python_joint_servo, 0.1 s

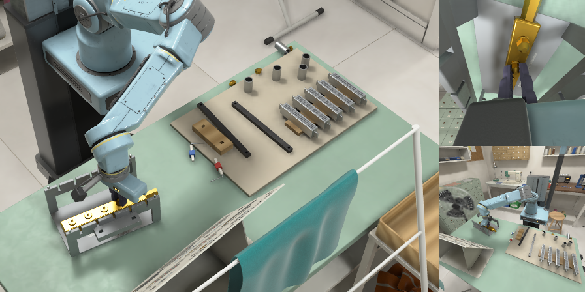R joints -5 61 -68 93 36 83 158, 532 -295 49, 1 0 -100, 98 22 1, 12. Torso joints 518. Camera 1407 -803 1369, -48 45 -75, 66 75 3
arm.servo_j([-0.091, 1.060, -1.188, 1.615, 0.634, 1.442, 2.751])
arm.gripper.move(0.012)
torso.move(0.518)

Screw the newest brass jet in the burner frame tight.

arm.servo_j([-0.094, 1.062, -1.192, 1.615, 0.632, 1.438, 2.755])
arm.gripper.move(0.027)
